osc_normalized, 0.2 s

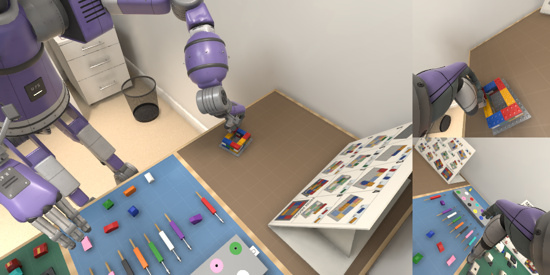R 418 -206 225, 0 0 -100, 100 0 0, 96, tips 15 -12 123, 21 106 124, 4 106 125, -13 107 122. L 522 318 28, 1 0 -100, -11 -99 0, 0, tips 18 -39 104, 19 -56 105, 7 -44 64, -10 -42 57. Base. Camera 765 -229 655, -37 55 -75, 85 52 -4

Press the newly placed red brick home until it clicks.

[0.000, 0.000, 0.000, 0.000, 0.000, 0.000, -1.00, 0.000, 0.000, 0.000, 0.000, 0.000, 0.000, 0.000, 0.000, 0.000, 0.000, 0.000, 0.000, 0.002, 0.001, 0.004, 0.000, 0.000, 0.000, 0.98, 0.000, 0.006, 0.002, 0.000, -0.009, 0.003, 0.000, 0.002, 0.007, 0.000, 0.004, 0.009, 0.000, 0.000, 0.000]
